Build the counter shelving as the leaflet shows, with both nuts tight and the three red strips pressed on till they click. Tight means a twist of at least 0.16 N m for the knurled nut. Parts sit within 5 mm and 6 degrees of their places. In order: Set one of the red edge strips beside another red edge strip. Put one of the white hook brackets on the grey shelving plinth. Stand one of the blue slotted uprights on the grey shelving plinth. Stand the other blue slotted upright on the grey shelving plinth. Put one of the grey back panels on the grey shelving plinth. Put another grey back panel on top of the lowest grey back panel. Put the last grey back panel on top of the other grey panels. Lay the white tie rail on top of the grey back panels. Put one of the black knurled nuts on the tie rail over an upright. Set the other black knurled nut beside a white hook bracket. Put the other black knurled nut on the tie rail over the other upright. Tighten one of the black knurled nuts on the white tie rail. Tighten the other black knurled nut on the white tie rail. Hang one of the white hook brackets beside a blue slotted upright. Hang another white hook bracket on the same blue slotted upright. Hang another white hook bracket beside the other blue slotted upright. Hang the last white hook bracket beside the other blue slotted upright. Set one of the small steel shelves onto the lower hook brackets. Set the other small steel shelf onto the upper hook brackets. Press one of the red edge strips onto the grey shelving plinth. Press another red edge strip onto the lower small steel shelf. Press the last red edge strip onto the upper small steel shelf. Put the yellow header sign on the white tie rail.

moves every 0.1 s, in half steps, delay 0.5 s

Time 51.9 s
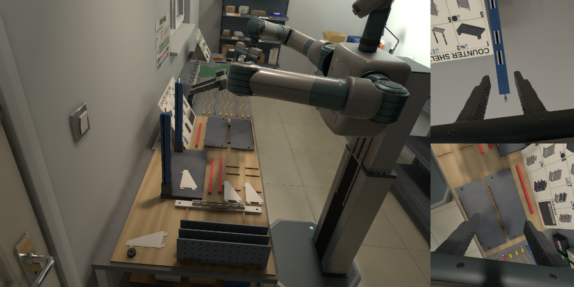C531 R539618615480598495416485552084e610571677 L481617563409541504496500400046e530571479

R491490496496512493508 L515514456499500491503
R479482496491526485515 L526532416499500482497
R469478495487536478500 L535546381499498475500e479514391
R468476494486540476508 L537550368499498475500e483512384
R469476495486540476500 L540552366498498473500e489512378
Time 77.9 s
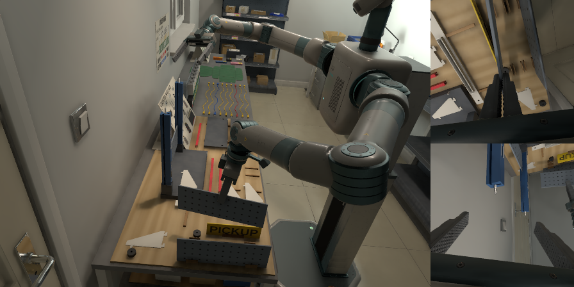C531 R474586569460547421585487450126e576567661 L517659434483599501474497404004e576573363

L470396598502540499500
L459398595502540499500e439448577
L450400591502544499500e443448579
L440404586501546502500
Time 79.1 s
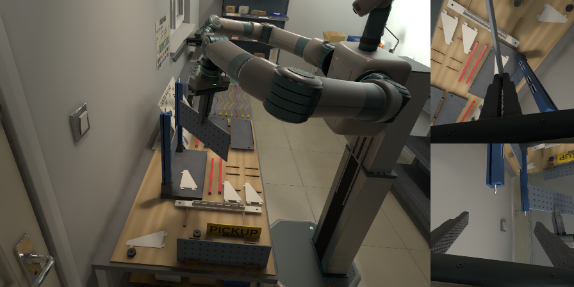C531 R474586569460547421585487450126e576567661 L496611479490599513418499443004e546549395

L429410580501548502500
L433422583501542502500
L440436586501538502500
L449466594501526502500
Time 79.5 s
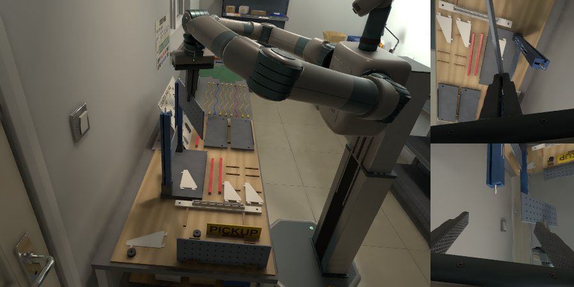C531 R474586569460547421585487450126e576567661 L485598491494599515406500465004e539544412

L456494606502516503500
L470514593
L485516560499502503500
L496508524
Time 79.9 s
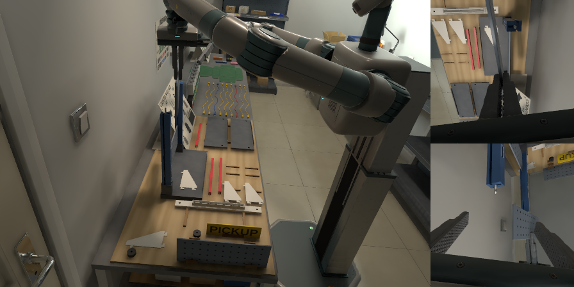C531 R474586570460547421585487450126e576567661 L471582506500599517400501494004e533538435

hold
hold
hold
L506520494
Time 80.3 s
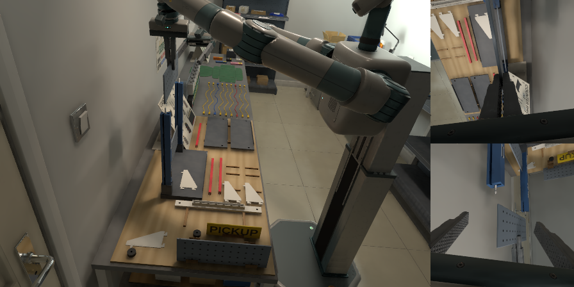C531 R474586570460546421585487450126e576567661 L464581522501598518400501504004e532538463

L509540495
L508548493501500502500e488524468
L505540492
L505528492
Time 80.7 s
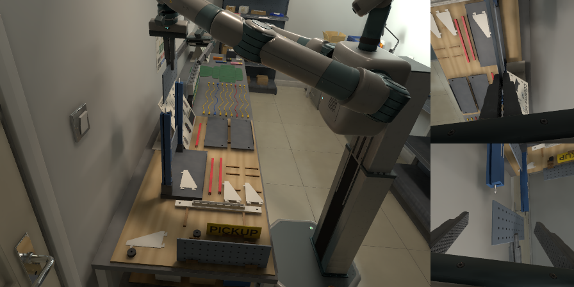C531 R474586569460547421585487450126e576567661 L463581524501598517400500504004e533538468

L507520496
L505512497
L505508497
hold
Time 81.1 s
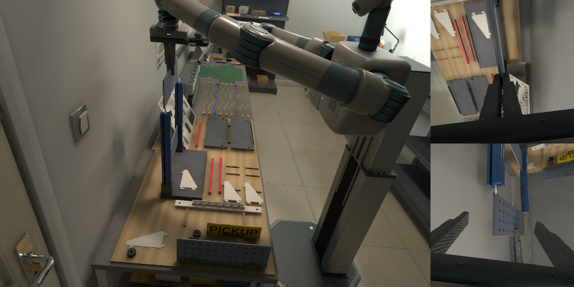C531 R474586570460546421585487450126e576567661 L464587524500599517400500504004e532541464

hold
hold
hold
L503492498
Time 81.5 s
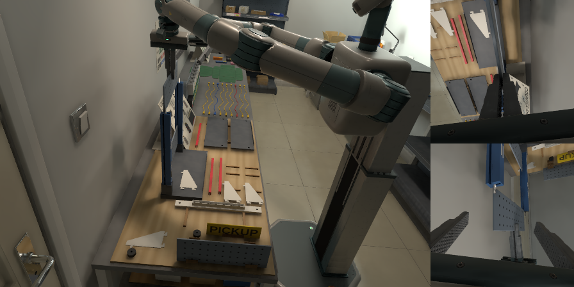C531 R474586569460546421585487450126e576567661 L464590524500598519400499504004e531543460

L503482498498500501500
L504476495
L504476495
L504480495
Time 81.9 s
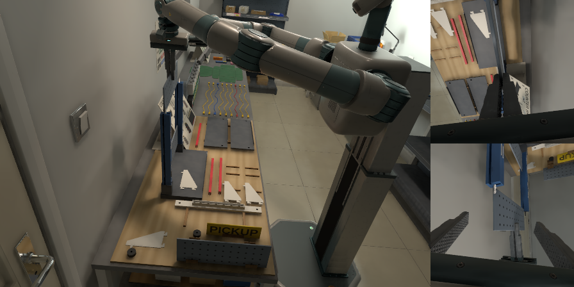C531 R474586569461546421585487450126e576567661 L464591523500598518400500504004e531543460

hold
hold
hold
hold
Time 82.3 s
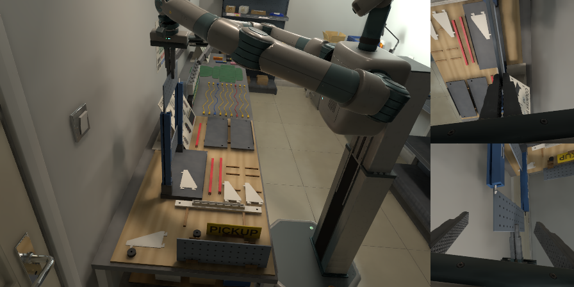C531 R474586570460546421585487450126e576567661 L464590524500599517400500504004e531542462

hold
L507498496
L508498493
hold
hold
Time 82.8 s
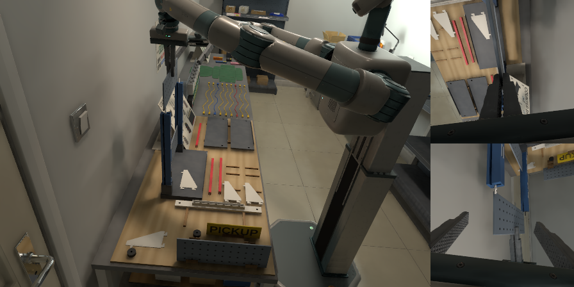C531 R474586570460546421585487450126e576567661 L464588524500599517400499504004e531541463

hold
hold
L505504497
L505512497497500499500
L505518497
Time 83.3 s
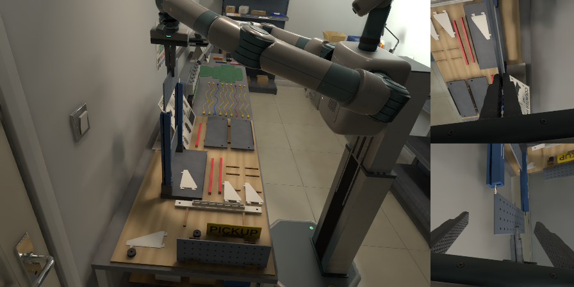C531 R474586569460546421585487450126e576567661 L464588523500599517400499504004e531541462

L503518498
L503512498
hold
hold
hold
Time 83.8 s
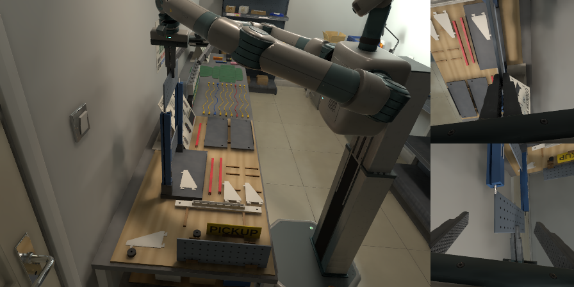C531 R474586570460546421585487450126e576567661 L464589523500599517400499504004e531542461

L505536497
L505574497
L504608495e483560480
L502618496e486564480
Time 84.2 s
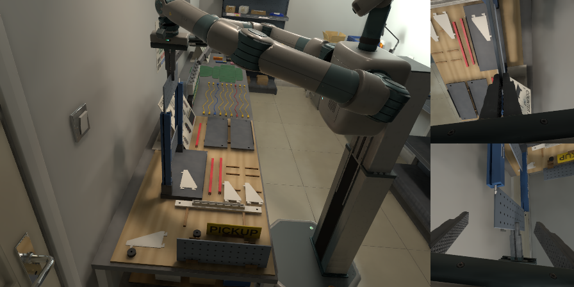C531 R474586570460546421585487450126e576567661 L464591523500599516400500504004e531543462

L502620496e487566487
L505618497e488572488
L505618497e490572495
L505618497e491572501
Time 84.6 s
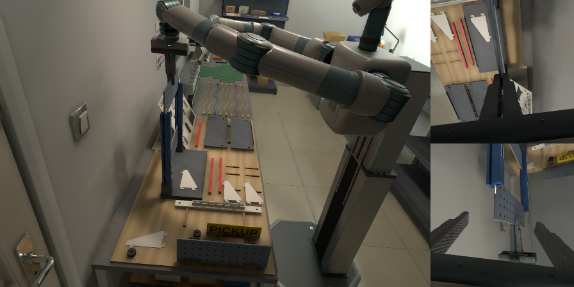C531 R474586570460546421585487450126e576567661 L464598523500599515400499504004e530546460

L503618498e494568506
L505614497e496570505
L505590497e497556511
L505560497e499540510
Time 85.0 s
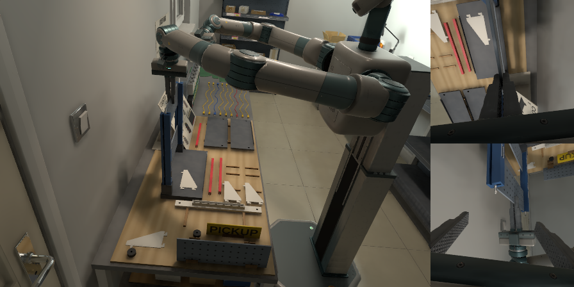C531 R474586569460546421585487450126e576567661 L464618523500599516400500504004e528556455

L504530495e498522513
Le498510513
L504502495
hold
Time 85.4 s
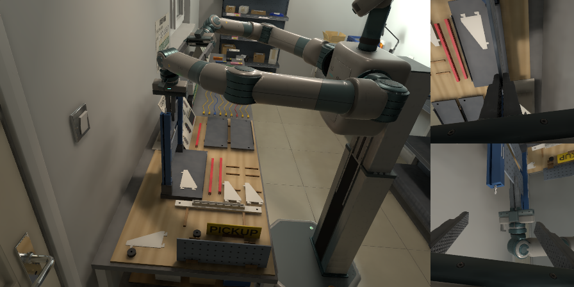C531 R474586570460546421585487450126e576567661 L464635523501599516400500504004e527567454

hold
hold
L502502496500500500522
hold
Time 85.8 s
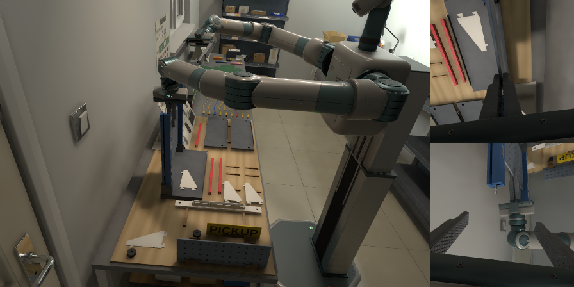C531 R474586570460546421585487450126e576567661 L464643523500599516400500504004e527571454

hold
hold
L504472500
L503430498
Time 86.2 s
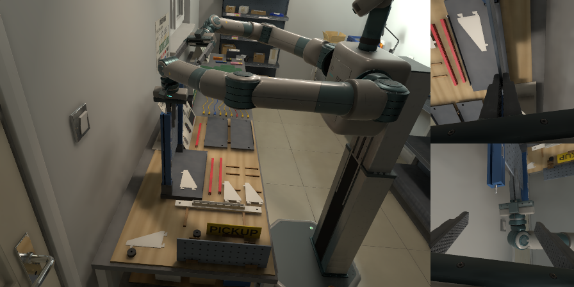C531 R474586570460546421585487450126e576567661 L464643523500599516400500504007e527571454

L503412498
L502432496
L505466497
hold
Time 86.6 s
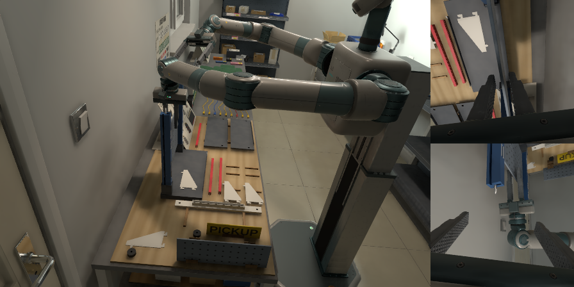C531 R474586569461546421585487450126e576567661 L464644523500599516400500504026e527571454

hold
hold
hold
hold
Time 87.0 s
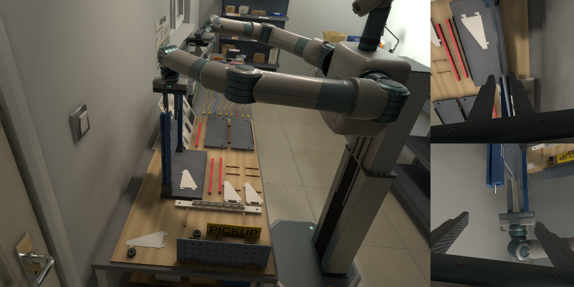C531 R474586569460546421585487450126e576567661 L464633523500599516400500504026e527566453

hold
L501498497
hold
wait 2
L530488465500492500500e502486450
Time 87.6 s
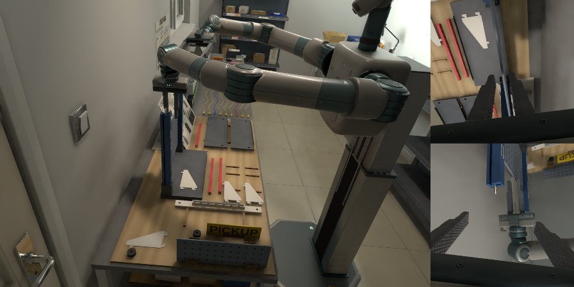C531 R474586569460546421585487450126e576567661 L464632523500599516400500504026e527565454

L558478434500484500500
L581470402500476500500
L594468389502472499500
L596474384502468499500
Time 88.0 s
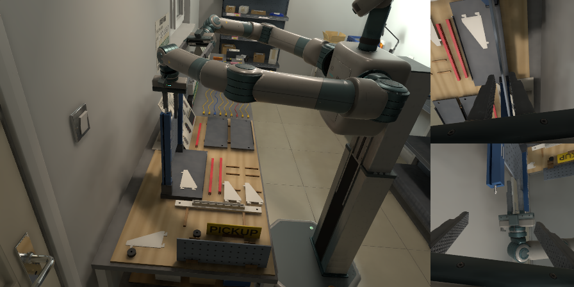C531 R474586570460546421585487450126e576567661 L464632523500599516400500504026e527565454

L595486382502464499500e542482353
L585508378499460498500
L576528375499456498500
L570548371499452498500
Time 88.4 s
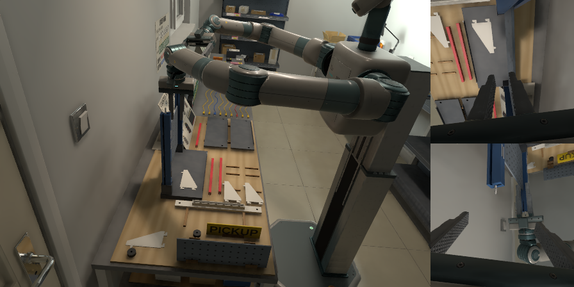C531 R474586570461546421585487450126e576567661 L472629514498599515400499495026e528562440

L565560372499450498500
L562564374500450500500e565526388
L560564375500450500500
L560564375500450500500
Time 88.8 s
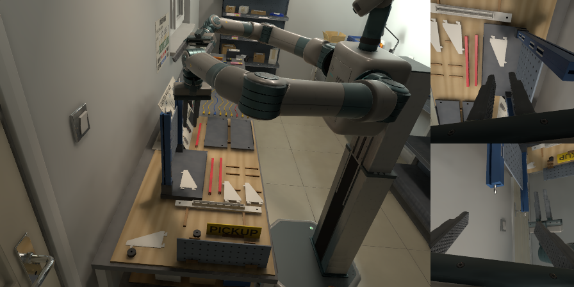C531 R474586570461546421585487450126e576567661 L486628495494599515403498475026e534558415

L560564375500448500500
L558566376500448500500
L557566374500450500500e584534414
L557566374500450500500e586532422
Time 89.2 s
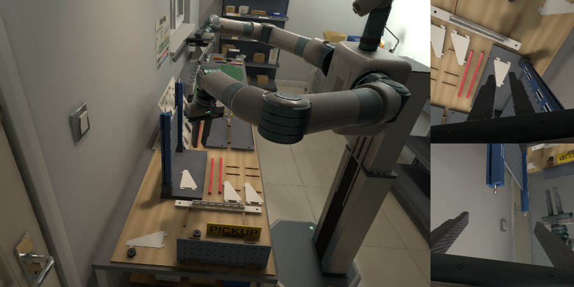C531 R474586569461546421585487450126e576567661 L496637474490599513414498449026e544562395

L560564375500450500500e591528426
L560566375498450501500e591530433
L558562376498450501500e594526436
L555558378498448501500
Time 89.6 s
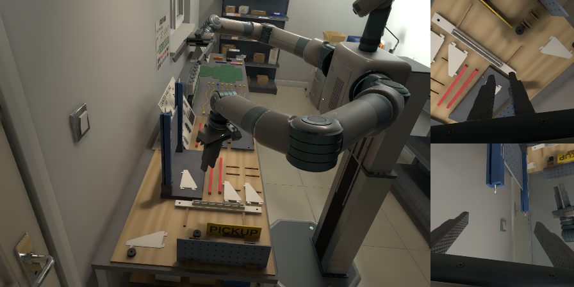C531 R474586569460546421585487450126e576567661 L505648454486599510432498427026e557567378

L549554379500448500500
L542548381500448500500
L537542387498450501500
L525530415498462501500
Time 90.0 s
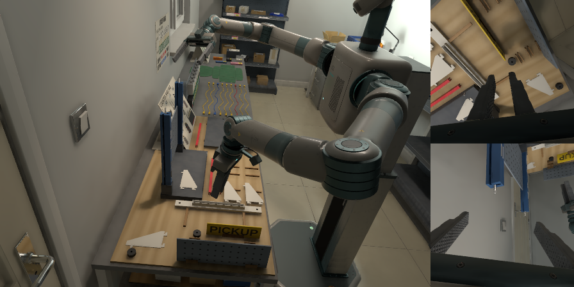C531 R474586569461547421585487450126e576567661 L514659434484599505455497411026e572572365

L517516450
hold
hold
hold
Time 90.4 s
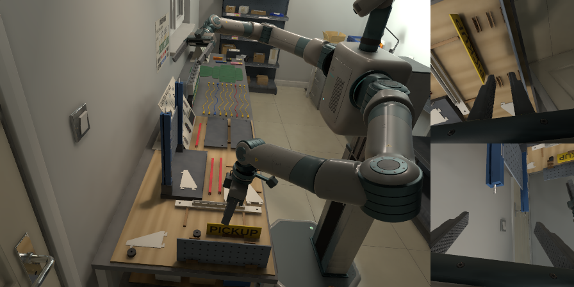C531 R474586569460547421585487450126e576567661 L521667417483599501479497402026e588576356

hold
hold
hold
L499498503
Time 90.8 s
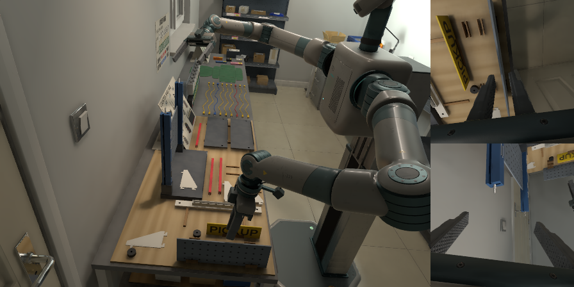C531 R474586569460547421585487450126e576567661 L524671406482598498496497400026e595577353

hold
L500498504
hold
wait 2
L497528499
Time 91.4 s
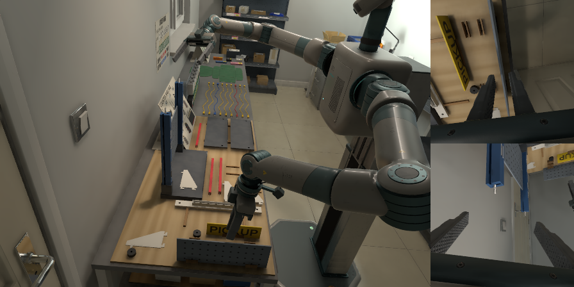C531 R474586569460547421585487450126e576567661 L524671406483598497496497400026e595577353

L492556498499500503500e475516513
L487578498e467520515
L487580498
L490568499
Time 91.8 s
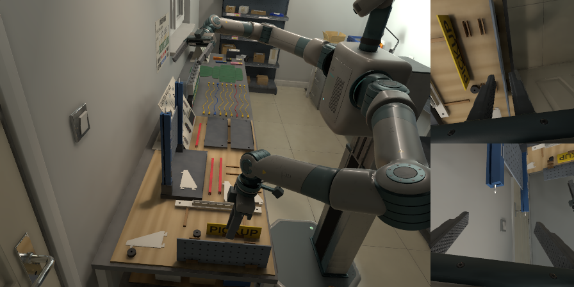C531 R474586569460547421585487450126e576567661 L524671407483598497496497400026e595577353

L492550498
L497528499
hold
hold
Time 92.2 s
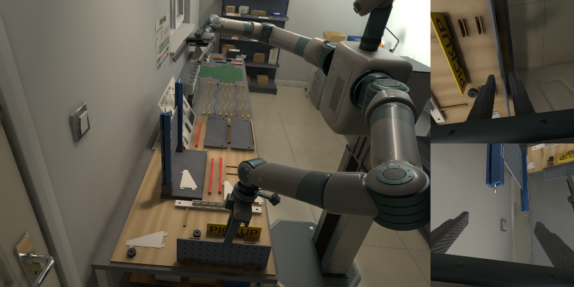C531 R474586569460547421585487450126e576567661 L523680406482598497496496400026e592579354

L503498501500500500474
hold
hold
hold
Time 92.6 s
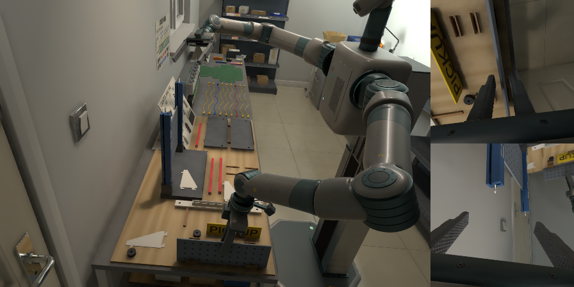C531 R474586569460547421585487450126e576567661 L521688406482598497496496400026e589582356

L500494500
L500476500
L500454500
L503436501
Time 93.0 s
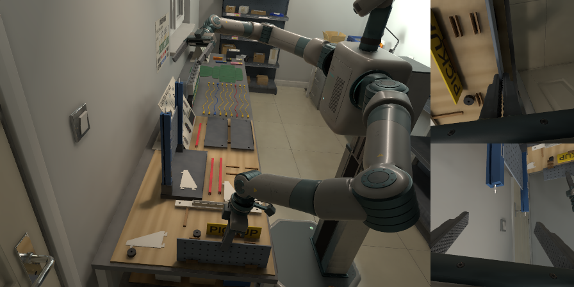C531 R474586569460547421585487450126e576567661 L521688406482598497496496400004e589582356

L503432501
L503448501
hold
hold
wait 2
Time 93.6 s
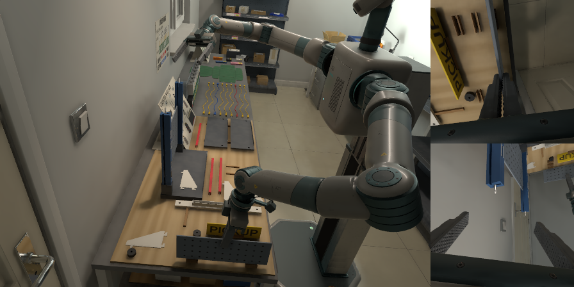C531 R474586569461547421585487450126e576567661 L521683406482598497496496400004e590581355

hold
L493464535500512500500
L485430568500524500500
L476402596500534500500e443468525
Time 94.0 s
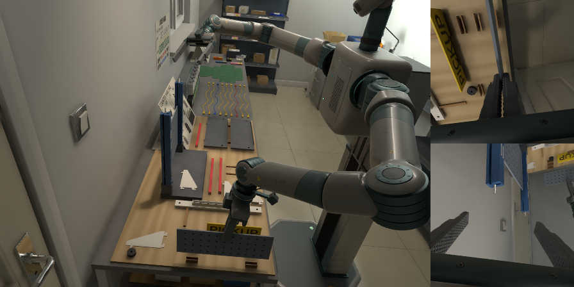C531 R474586569460547421585487450126e576567661 L521677406482598497496496400004e592579354

L476392603500536500500
L477392605500538500500
L477392605502538499500
L476392603502538499500
L476392603502538499500e424452553
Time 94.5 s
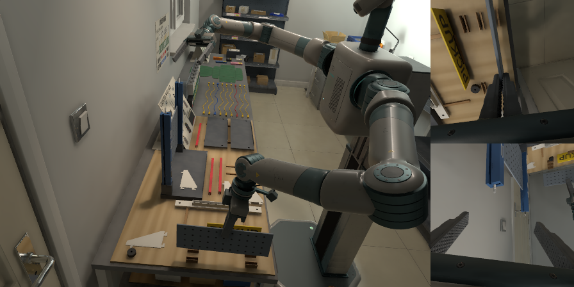C531 R474586569460547421585487450126e576567661 L520673410482598498491497400004e590578355

L476392603502538499500e425448557
L476392603502538499500e427442561
L472392604502538499500e427446565
L466394602500540500500
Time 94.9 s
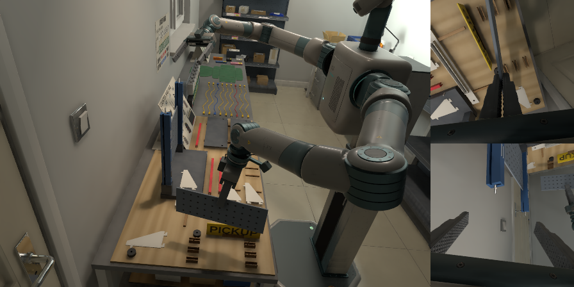C531 R474586569460547421585487450126e576567661 L516656427482598502470496405004e580572360

L457398603500542500500
L446402600501544502500
L438406598503546501500
L434408596503548501500
